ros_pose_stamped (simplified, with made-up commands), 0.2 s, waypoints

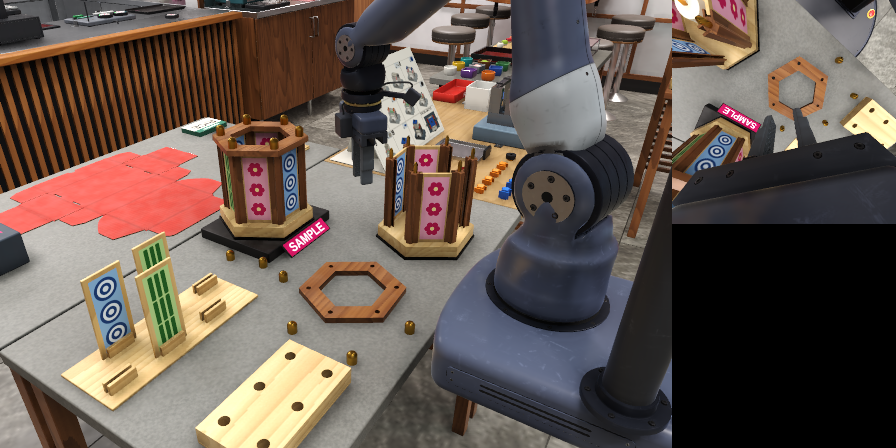R 416 -98 234, -2 -1 -100, -78 62 1, 28. Base. Camera -20 666 628, 47 -73 -49, -84 -54 -1
pose: {position: {x: 0.4157, y: -0.0975, z: 0.2342}, orientation: {x: 0.433, y: -0.901, z: 0.001, w: 0.009}}
gripper: {position: 0.0277}
base: {forward: 0.0000, left: 0.0000, turn_left: 0.000}

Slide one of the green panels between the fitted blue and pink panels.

pose: {position: {x: 0.4623, y: -0.0042, z: 0.2244}, orientation: {x: 0.515, y: -0.857, z: 0.000, w: 0.005}}
